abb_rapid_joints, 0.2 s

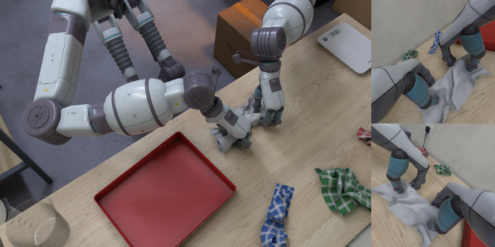R joints 108 43 -65 111 61 -76 43, 762 -66 874, -5 8 -100, 93 38 -2, 29, tips 21 32 153, 30 82 155, 6 81 154. L joints 111 43 -70 114 56 -79 58, 756 61 874, -3 -8 -100, -98 21 1, 24, tips 22 -36 154, 30 -81 155, 6 -79 154. Torso joints 279. Base. Camera 1069 -467 1790, -41 29 -87, 58 82 0
T_ROB_R: MoveAbsJ [107.7,43.1,-65.3,111.2,61.1,-75.6,43.4], vmax, fine, tool0;
T_ROB_R: g_MoveTo 28.7;
T_ROB_R: Set_thumb [21.4,32.0,153.2];
T_ROB_R: Set_index [29.7,81.6,154.7];
T_ROB_R: Set_middle [5.9,80.7,154.3];
T_ROB_L: MoveAbsJ [111.3,42.9,-70.4,114.0,56.1,-78.7,57.5], vmax, fine, tool0;
T_ROB_L: g_MoveTo 23.6;
T_ROB_L: Set_thumb [21.8,-35.8,153.6];
T_ROB_L: Set_index [29.9,-80.6,154.6];
T_ROB_L: Set_middle [5.9,-79.1,154.3];
Set_torso [278.8];
Set_base [0.0,0.0,0.0];

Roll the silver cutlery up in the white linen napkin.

T_ROB_R: g_MoveTo 20.6;
T_ROB_R: Set_thumb [21.4,36.0,153.2];
T_ROB_R: Set_index [29.7,76.6,154.7];
T_ROB_R: Set_middle [5.9,75.7,154.3];
T_ROB_L: g_MoveTo 15.2;
T_ROB_L: Set_thumb [21.8,-40.9,153.6];
T_ROB_L: Set_index [29.9,-78.6,154.6];
T_ROB_L: Set_middle [5.9,-74.1,154.3];
